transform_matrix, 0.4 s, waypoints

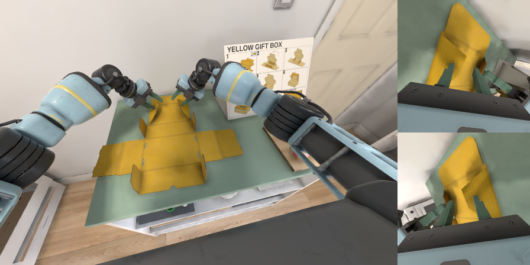R 736 -34 64, 31 56 -77, -18 -76 -62, 44. L 738 70 62, 27 -57 -78, 10 -79 61, 44. Base. Head -12 50. Camera 206 -16 453, 63 -13 -77, -21 -98 0
right matrix: 0.934 -0.184 0.306 0.736 -0.333 -0.760 0.558 -0.034 0.130 -0.623 -0.771 0.064; gripper: 0.044
left matrix: 0.959 0.104 0.265 0.738 0.242 -0.788 -0.566 0.070 0.150 0.606 -0.781 0.062; gripper: 0.044
base: 0.000 0.000 0.000
head: -0.209 0.872

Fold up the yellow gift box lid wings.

right matrix: 0.930 -0.182 0.320 0.736 -0.357 -0.653 0.667 -0.026 0.088 -0.735 -0.672 0.040
left matrix: 0.960 0.108 0.259 0.738 0.261 -0.685 -0.680 0.060 0.104 0.720 -0.686 0.038
base: 0.001 -0.001 -0.001
head: -0.212 0.871
